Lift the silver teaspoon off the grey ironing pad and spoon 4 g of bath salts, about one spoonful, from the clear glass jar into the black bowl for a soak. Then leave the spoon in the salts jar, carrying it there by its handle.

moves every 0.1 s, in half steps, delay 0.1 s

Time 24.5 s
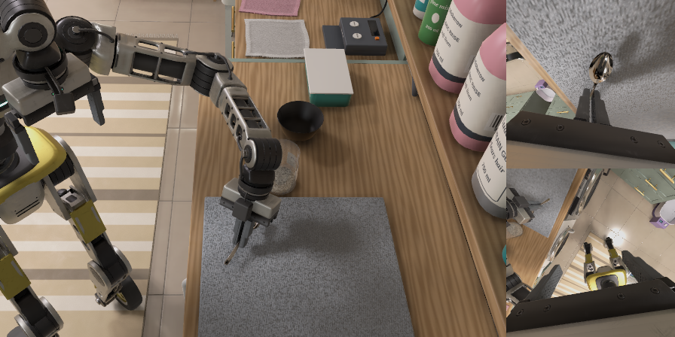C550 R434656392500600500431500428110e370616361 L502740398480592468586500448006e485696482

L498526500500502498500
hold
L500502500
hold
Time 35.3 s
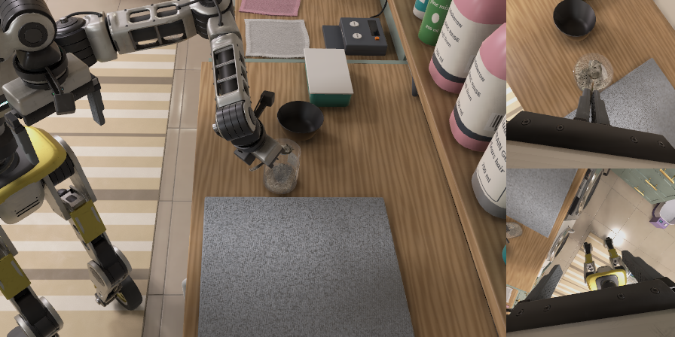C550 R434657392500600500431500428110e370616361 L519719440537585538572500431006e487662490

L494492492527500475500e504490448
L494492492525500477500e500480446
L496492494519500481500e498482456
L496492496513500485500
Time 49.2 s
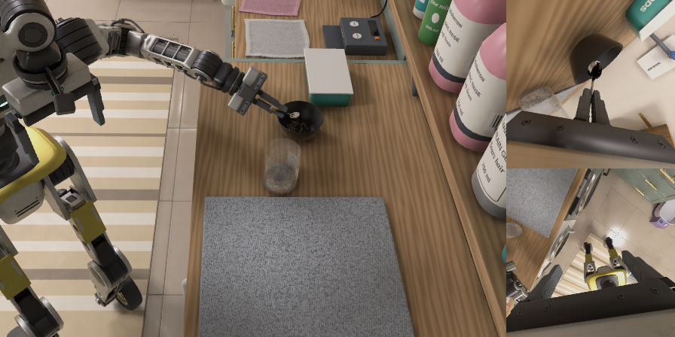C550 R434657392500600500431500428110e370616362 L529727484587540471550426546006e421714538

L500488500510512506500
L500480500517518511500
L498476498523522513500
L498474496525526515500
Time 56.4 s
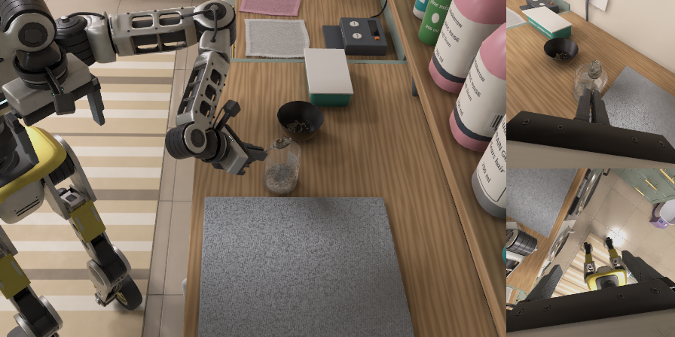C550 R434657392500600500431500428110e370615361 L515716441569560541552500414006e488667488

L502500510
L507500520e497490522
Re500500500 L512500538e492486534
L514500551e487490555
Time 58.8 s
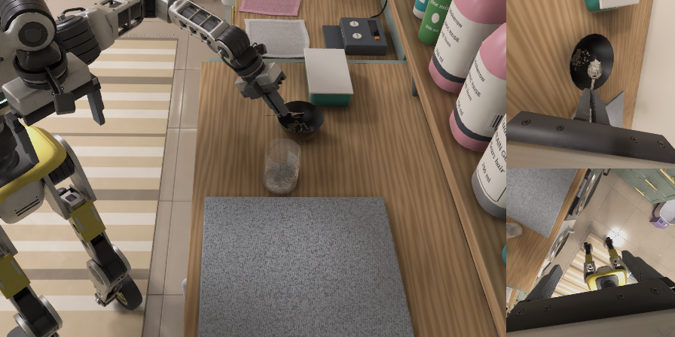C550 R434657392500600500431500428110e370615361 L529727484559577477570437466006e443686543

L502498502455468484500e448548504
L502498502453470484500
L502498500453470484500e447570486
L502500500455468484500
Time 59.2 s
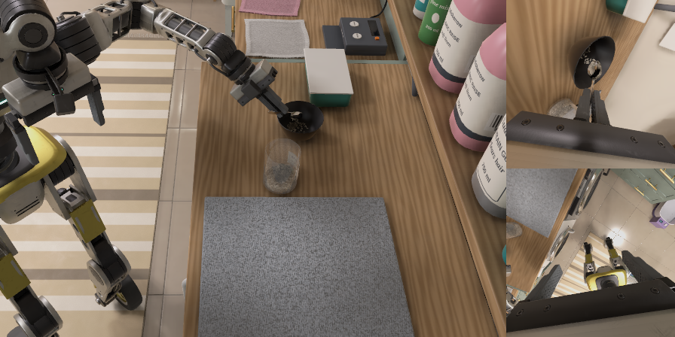C550 R434657392500600500431500428110e370615361 L529727484574560469565424507006e432696545

L502500500459472486500e459562478
L502500500465476488500e469540483
L500498500476482491500
L500498500484490495500
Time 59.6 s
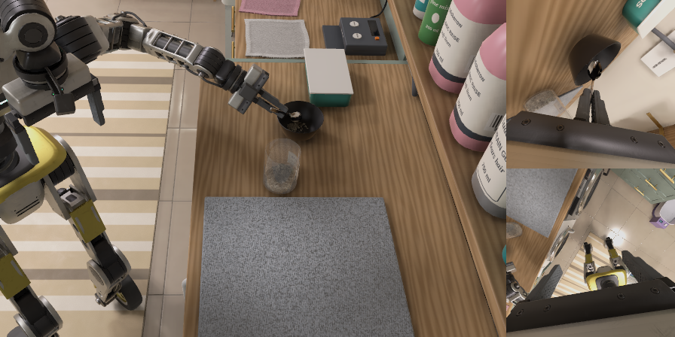C550 R434656392500600500431500428110e370615361 L529727484585543470552425541006e423710540

L500500500492496498500
hold
hold
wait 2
L500496502504504502500
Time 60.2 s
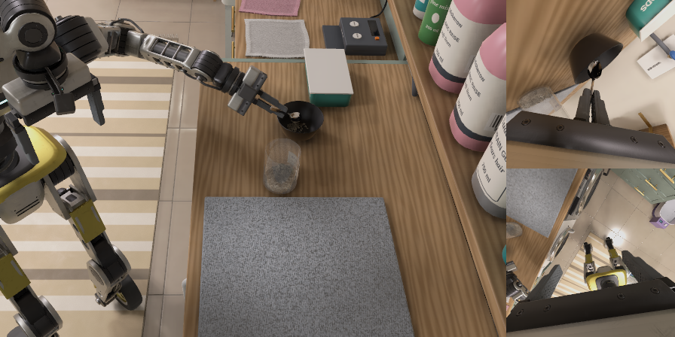C550 R434657392500600500431500428110e370615361 L529727484587540471550426546006e421713538

L500488502510510506500
L498478500521520513500
L498470498529530519500
L498464496535536520500e553390530
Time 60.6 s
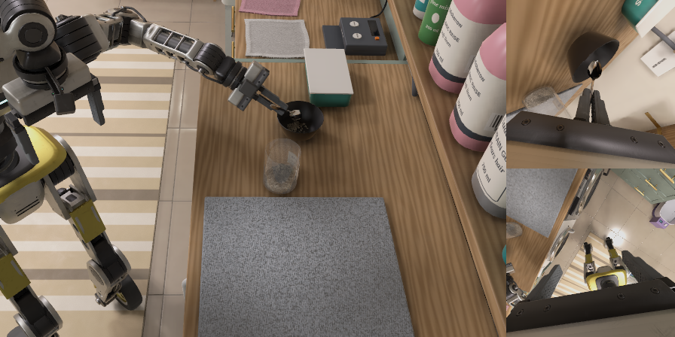C550 R434657392500600500431500428110e370615361 L529724485582547468556426536006e424704543

L498462494537540522500e553416512
L498460492537540524500e558440497
L498460492539542524500e563458487
L498462494539542524500
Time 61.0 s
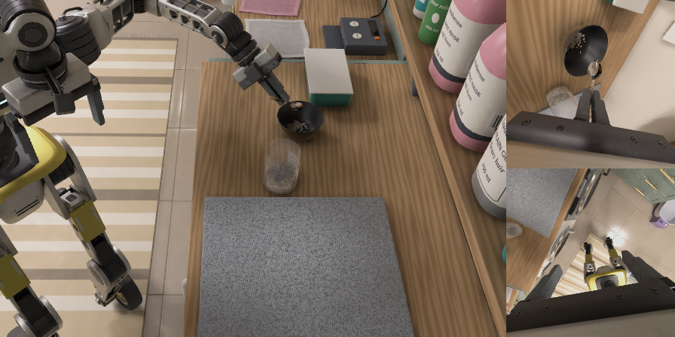C550 R434656392500600500431500428110e370615361 L529716484562569463574432497006e436684546

L496460492537542522500
L493462486537542522500
L493464478537540524500
L488466457535538526500
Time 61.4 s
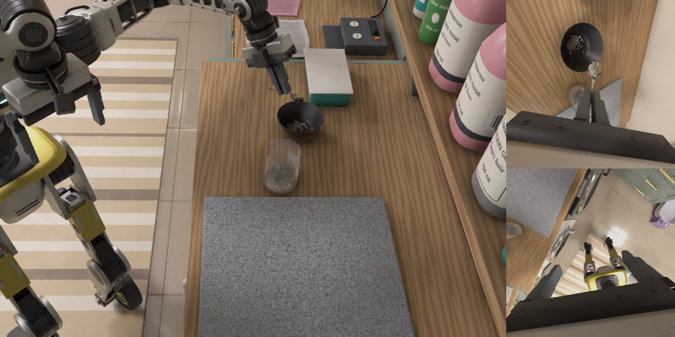C550 R434657392500600500431500428110e370615361 L528707482537588469576452456006e452677541

L481472433531536525500
L476480417523532523500
L476486413517524519500
L476488409513522517500
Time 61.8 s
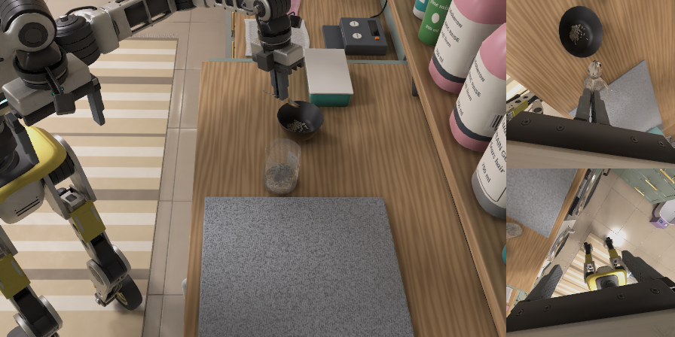C550 R434657392500600500431500428110e370615361 L524701468513598483566479428006e469670527

L476492409511520520500
L480506415509520524500
L487524429503518526500
L500546462493510526500e520500457
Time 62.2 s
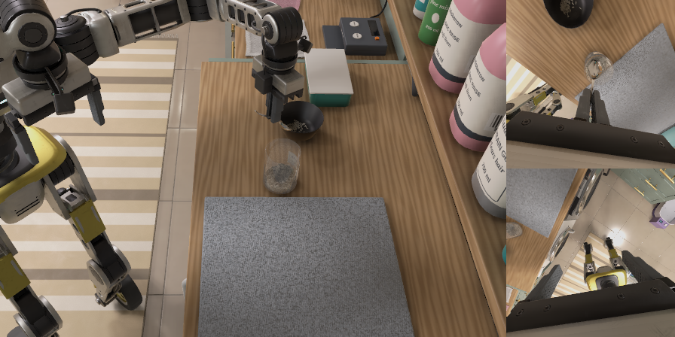C550 R434656392500600500431500428110e370615361 L519700449495600492556496417006e481666509

L512562493487504525500
L518564509487500519500
L516564509491500514500
L512560507494500508500
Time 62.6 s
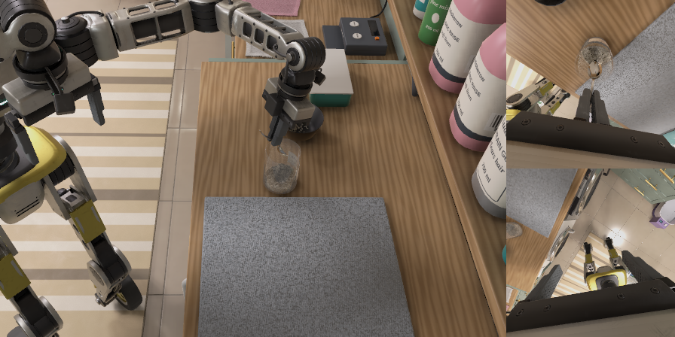C550 R434656392500600500431500428110e370615361 L521712444477596486552500414006e484668504

L510556508496500504500
L508548508
L508540506
L508530504502500498500
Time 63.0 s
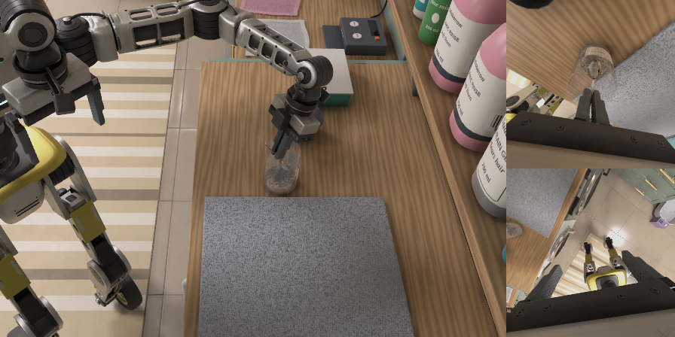C550 R434656392500600500431500428110e370615361 L523724446472594483551500414006e484672503

L506524504
L504520502502500498500
L502518502502500498500
L502510500
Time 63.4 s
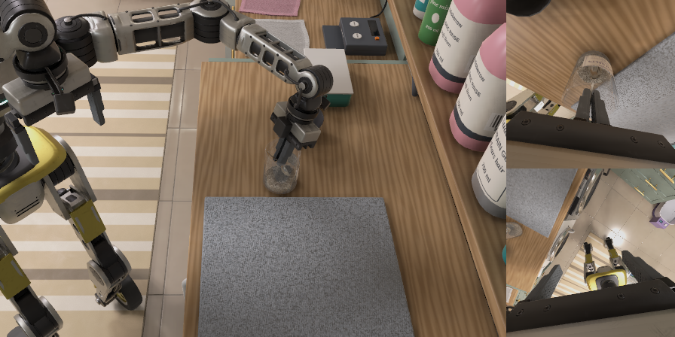C550 R434657392500600500431500428110e370615361 L524730447473595484551500414006e484674502

hold
hold
hold
hold
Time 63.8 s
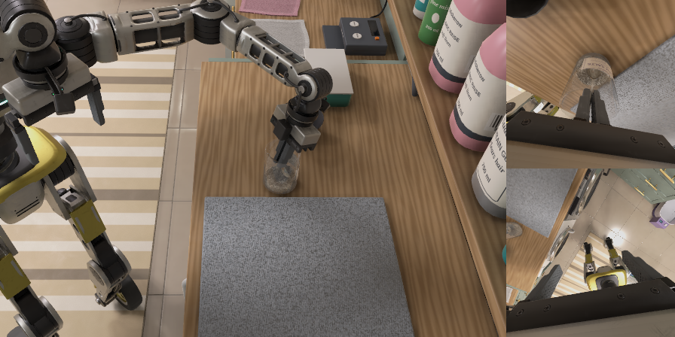C550 R434657392500600500431500428110e370615361 L525731447474595484551500414006e484674502

hold
hold
hold
hold
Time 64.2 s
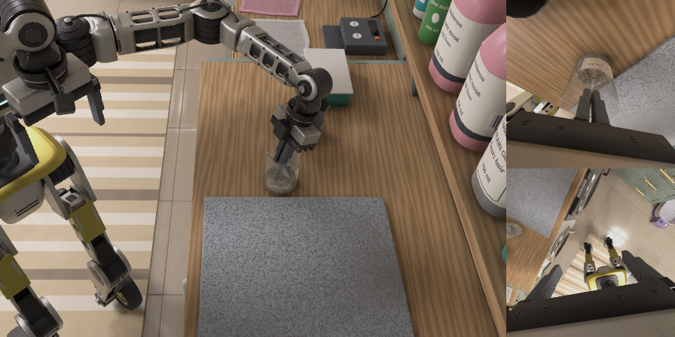C550 R434657392500600500431500428110e370615361 L525731447474595484551500414006e484674502

hold
hold
hold
hold
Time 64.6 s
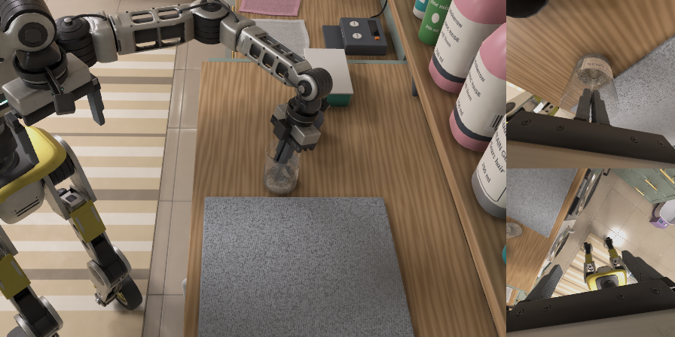C550 R434657392500600500431500428110e370615361 L525731447474595484551500414006e484674502

hold
hold
hold
hold
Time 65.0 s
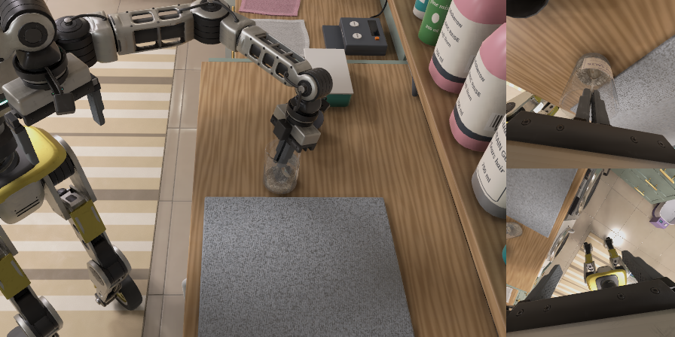C550 R434656392500600500431500428110e370615361 L525731447474595484551500414006e484674502

hold
hold
hold
hold
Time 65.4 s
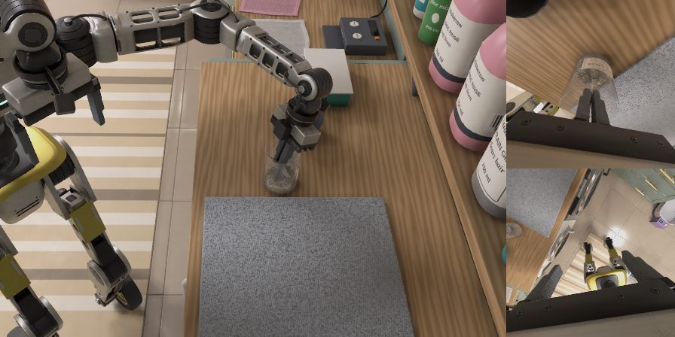C550 R434657392500600500431500428110e370615361 L525731447474595484551500414006e484674502

hold
hold
hold
hold
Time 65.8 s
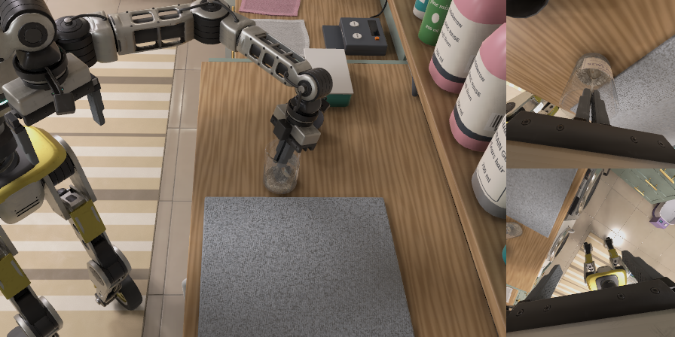C550 R434657392500600500431500428110e370615361 L525731447474595484551500414006e484674502

hold
hold
hold
hold
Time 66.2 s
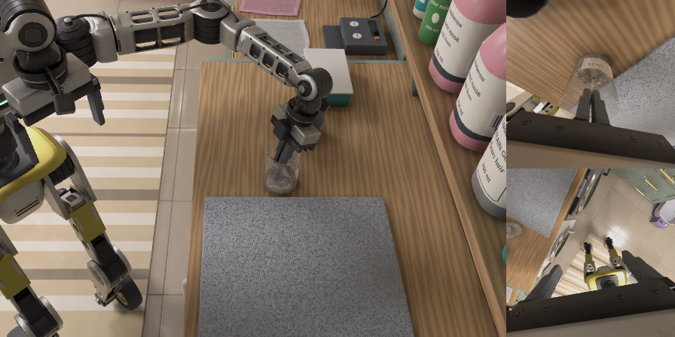C550 R434657392500600500431500428110e370615361 L525731447474595484551500414006e484674502

hold
hold
hold
L500500500500500500515
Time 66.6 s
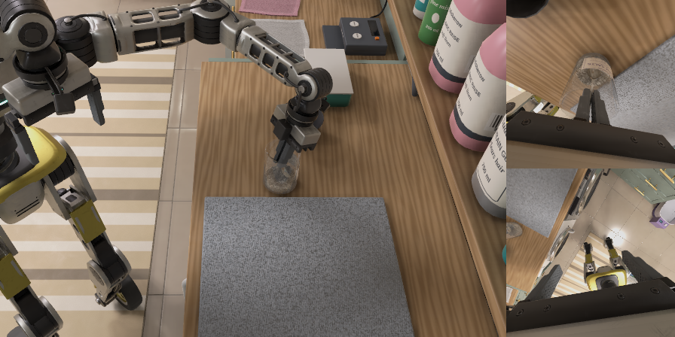C550 R434657392500600500431500428110e370615361 L525731447474595484551500414006e484674502

hold
hold
hold
hold
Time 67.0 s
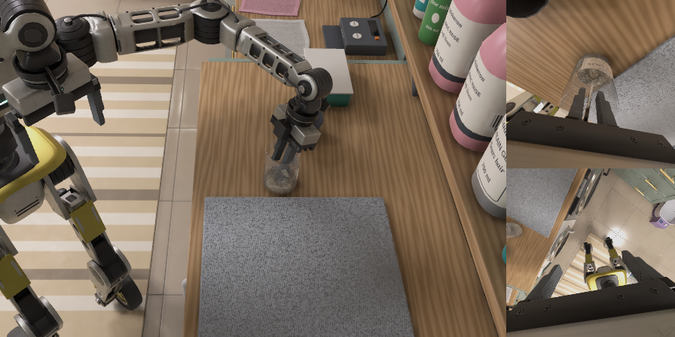C550 R434657392500600500431500428110e370615361 L525731447474595484551500414021e484674502

L502494502
L504482504
L510466506
L514450509
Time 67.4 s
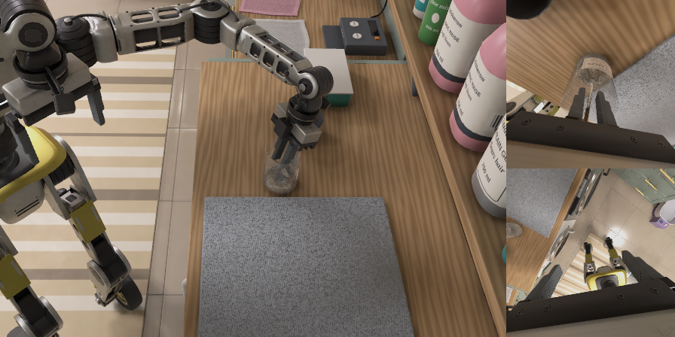C550 R434657392500600500431500428110e370615361 L525729447474595484551500414021e484673502

L514440509
L512434507
L506428506
L498424506
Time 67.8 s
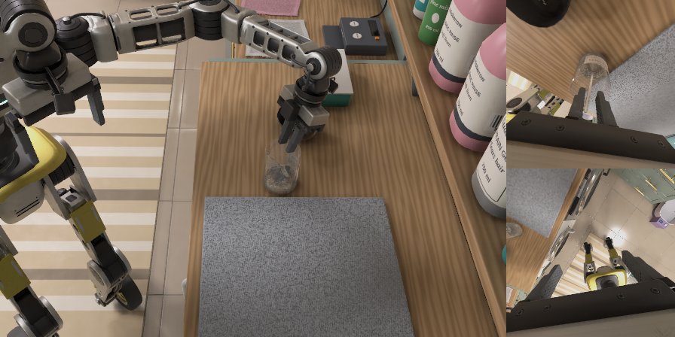C550 R434657392500600500431500428110e370615361 L528717449474595484551500414021e485670501

L481430513e495474514
L461440520
L449452524
L447464526
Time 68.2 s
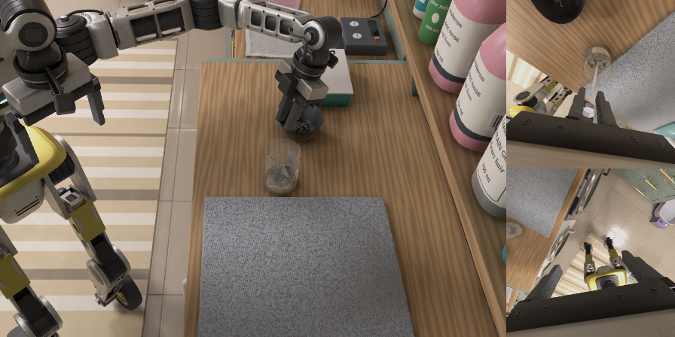C550 R434656392500600500431500428110e370615361 L524702452474595484551500414021e483665504

L459474520
L475484513
L488492505
L496498500
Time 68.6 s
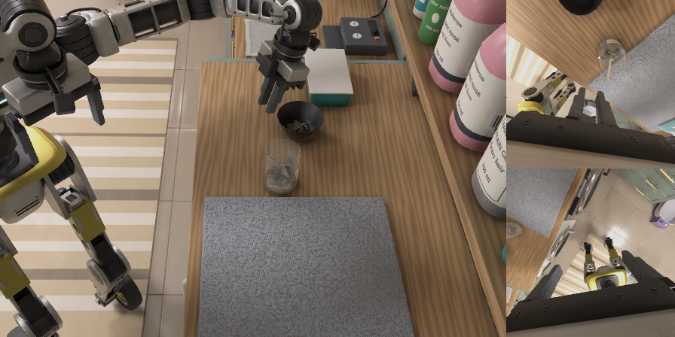C550 R434657392500600500431500428110e370615361 L515696456474595484552500414021e480666512

hold
hold
hold
hold
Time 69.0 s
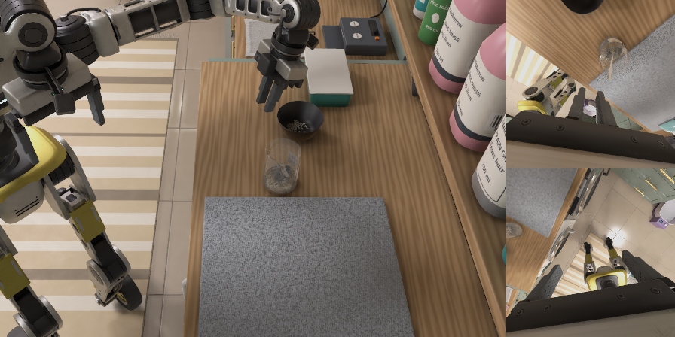C550 R434657392500600500431500428110e370615361 L515695456474595484551500414021e480666512

hold
hold
hold
hold
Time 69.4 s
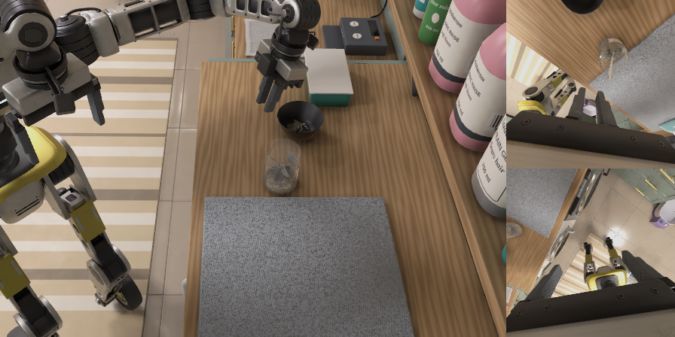C550 R434656392500600500431500428110e370615361 L515695456474595484551500414021e480666512

hold
hold
hold
hold
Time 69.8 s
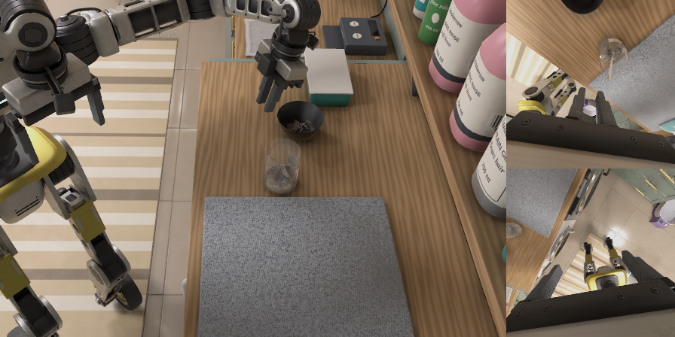C550 R434656392500600500431500428110e370615361 L515695456474595484551500414021e480666512

done
